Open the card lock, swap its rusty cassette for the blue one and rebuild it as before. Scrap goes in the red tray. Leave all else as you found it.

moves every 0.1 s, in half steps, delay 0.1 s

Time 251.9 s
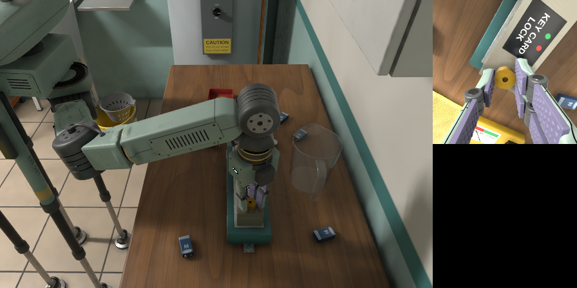C543 R513644359500600500590500544024e429613368

R499502498500616500500
R499500498500616500500
R499500498500616500500
R499502496500614500500
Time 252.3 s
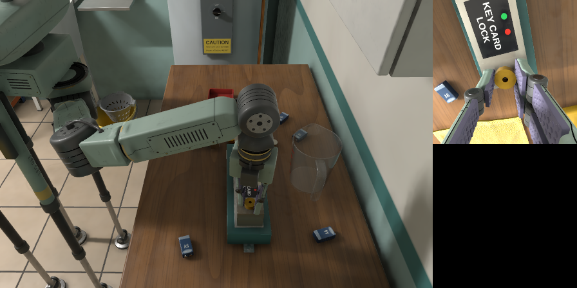C543 R513644359500600500593500463023e428611368

R499502496500614500500e493480504
R499502496501612502500
R497500497501612502500
R497500499501614502500
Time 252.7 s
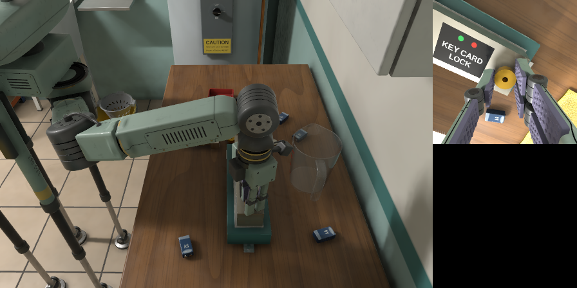C543 R514644359500600501536500407023e427608369

R497502499500614500500
R497502499500614500500
R497502497501616502500
R497502497501614502500
